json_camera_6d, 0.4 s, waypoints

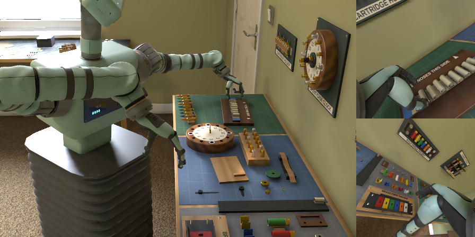R -34 91 932, 1 91 42, 87 19 -44, 81, tips 13 -10 103, 18 89 104, 3 90 105. L 270 -101 1867, 0 99 12, -100 0 2, 27, tips 13 -12 104, 13 -67 105, 5 -36 62. Base. Camera 753, -1 -91 -42
{"right": {"position": [-0.034, 0.091, 0.932], "rotation": [0.485, -0.370, 0.792, 0.875, 0.195, -0.444], "gripper": 0.081, "thumb": [0.013, -0.010, 0.103], "index": [0.018, 0.089, 0.104], "middle": [0.003, 0.090, 0.105]}, "left": {"position": [0.270, -0.101, 1.867], "rotation": [-0.025, 0.120, -0.992, -1.000, -0.003, 0.025], "gripper": 0.027, "thumb": [0.013, -0.012, 0.104], "index": [0.013, -0.067, 0.105], "middle": [0.005, -0.036, 0.062]}, "base": [0.000, 0.000, 0.000]}

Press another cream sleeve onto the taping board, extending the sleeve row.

{"right": {"position": [-0.033, 0.092, 0.932], "rotation": [0.485, -0.370, 0.792, 0.875, 0.195, -0.444], "gripper": 0.081, "thumb": [0.013, -0.010, 0.103], "index": [0.018, 0.089, 0.104], "middle": [0.003, 0.090, 0.105]}, "left": {"position": [0.287, -0.099, 1.866], "rotation": [-0.025, 0.120, -0.992, -1.000, -0.002, 0.024], "gripper": 0.027, "thumb": [0.013, -0.012, 0.104], "index": [0.013, -0.067, 0.105], "middle": [0.005, -0.036, 0.062]}, "base": [0.000, 0.000, 0.000]}
